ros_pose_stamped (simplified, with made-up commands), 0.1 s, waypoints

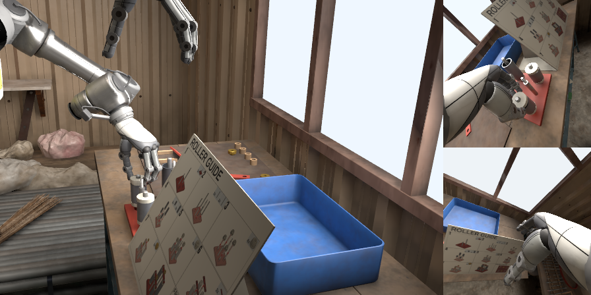R 596 -373 470, 0 0 -100, 100 -6 0, 104, tips 9 -10 133, 25 112 135, 7 113 135, -11 113 131. L 507 -27 104, -2 -2 -100, -90 43 1, 34, tips 14 -25 134, 26 -75 135, 8 -75 136, -12 -47 60. Base. Camera 715 -1088 569, 0 94 -33, 100 1 4
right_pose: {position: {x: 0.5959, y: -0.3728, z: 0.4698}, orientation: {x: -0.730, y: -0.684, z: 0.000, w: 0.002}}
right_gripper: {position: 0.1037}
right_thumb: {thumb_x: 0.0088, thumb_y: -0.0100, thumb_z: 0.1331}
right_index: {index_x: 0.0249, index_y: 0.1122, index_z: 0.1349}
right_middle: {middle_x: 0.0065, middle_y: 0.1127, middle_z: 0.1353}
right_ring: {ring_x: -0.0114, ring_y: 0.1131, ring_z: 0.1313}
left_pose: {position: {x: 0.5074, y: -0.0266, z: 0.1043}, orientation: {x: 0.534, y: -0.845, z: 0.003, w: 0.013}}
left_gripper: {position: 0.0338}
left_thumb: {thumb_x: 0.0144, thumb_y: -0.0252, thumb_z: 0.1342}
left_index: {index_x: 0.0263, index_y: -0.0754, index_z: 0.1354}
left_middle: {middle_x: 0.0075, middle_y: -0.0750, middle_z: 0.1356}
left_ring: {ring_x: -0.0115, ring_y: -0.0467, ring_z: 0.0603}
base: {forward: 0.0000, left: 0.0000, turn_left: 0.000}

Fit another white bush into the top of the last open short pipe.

right_pose: {position: {x: 0.5959, y: -0.3725, z: 0.4699}, orientation: {x: -0.725, y: -0.689, z: 0.001, w: 0.002}}
left_pose: {position: {x: 0.5082, y: -0.0257, z: 0.0995}, orientation: {x: 0.534, y: -0.845, z: 0.003, w: 0.013}}
left_gripper: {position: 0.0191}
left_thumb: {thumb_x: 0.0139, thumb_y: -0.0287, thumb_z: 0.1337}
left_index: {index_x: 0.0258, index_y: -0.0734, index_z: 0.1349}
left_middle: {middle_x: 0.0075, middle_y: -0.0730, middle_z: 0.1351}
left_ring: {ring_x: -0.0110, ring_y: -0.0460, ring_z: 0.0607}
base: {forward: -0.0001, left: 0.0001, turn_left: 0.000}
